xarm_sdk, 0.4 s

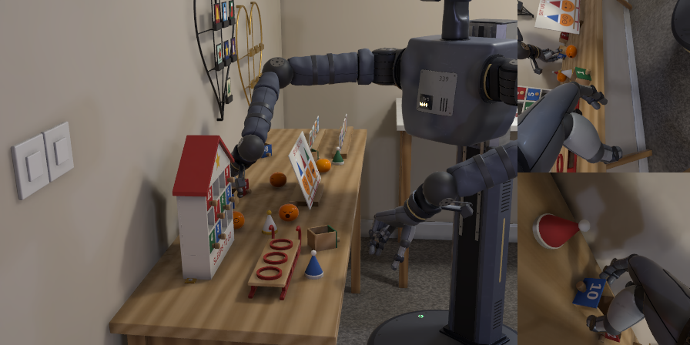R 548 -413 42, -43 -38 -82, 67 -74 0, 62, tips 15 8 124, 24 86 126, 6 85 126, -10 40 66, -21 39 59. L 517 196 36, 40 -12 -91, 29 96 0, 72, tips 15 -3 124, 24 -90 126, 6 -90 126, -10 -40 66, -21 -39 59. Base. Camera 1548 1163 667, -55 -78 -29, -81 59 -4
right.set_servo_cartesian([547.5, -412.9, 42.4, -179.7, 34.9, 42.1])
right.set_gripper_position(548)
right.move_thumb(14.9, 8.4, 124.3)
right.move_index(23.6, 85.7, 125.6)
right.move_middle(6.0, 84.9, 125.5)
right.move_ring(-9.6, 40.0, 66.1)
right.move_little(-21.4, 38.6, 59.1)
left.set_servo_cartesian([517.4, 196.2, 36.1, 179.7, 24.9, 163.2])
left.set_gripper_position(637)
left.move_thumb(14.9, -3.2, 124.5)
left.move_index(23.8, -90.0, 125.5)
left.move_middle(6.0, -90.3, 125.6)
left.move_ring(-9.7, -39.9, 66.0)
left.move_little(-21.0, -39.1, 59.4)
base.move(0.0, 0.0, 0.0)

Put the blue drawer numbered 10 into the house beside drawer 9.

right.set_servo_cartesian([547.9, -412.7, 32.3, -179.9, 34.8, 42.2])
right.set_gripper_position(427)
right.move_thumb(15.0, 15.6, 124.3)
right.move_index(23.5, 78.0, 125.6)
right.move_middle(6.0, 76.5, 125.5)
right.move_ring(-9.7, 40.0, 65.5)
right.move_little(-20.5, 38.6, 58.9)
left.set_servo_cartesian([517.2, 196.1, 36.3, 179.7, 24.9, 163.2])
left.set_gripper_position(641)
left.move_thumb(14.9, -3.3, 124.5)
left.move_index(23.7, -90.2, 125.5)
left.move_middle(5.9, -90.5, 125.6)
left.move_little(-21.6, -39.1, 59.6)
